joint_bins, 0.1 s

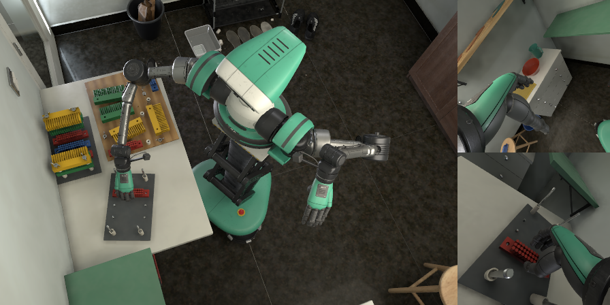R joints 61 61 -84 94 85 -34 -18, 497 -221 56, 0 1 -100, 70 71 1, 39, tips 15 19 124, 21 74 126, 4 74 125, -12 74 121, -28 76 110. L joints 93 129 -34 139 109 -98 44, 198 401 482, 1 0 -100, -87 -50 -1, 96, tips 15 12 123, 21 -106 124, 4 -106 125, -13 -107 122, -28 -104 102. Torso joints 333. Base. Camera 727 388 1766, -35 -22 -91, -65 75 7

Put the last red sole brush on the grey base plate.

132 133 131 135 129 121 131 106 128 128 128 128 128 128 128 128 128 128 128 128 128 128 128 128 128 128 128 128 128 128 255 128 128 128 128 128 128 128 128 128 128 128 128 128 128 128 128 128 128 128
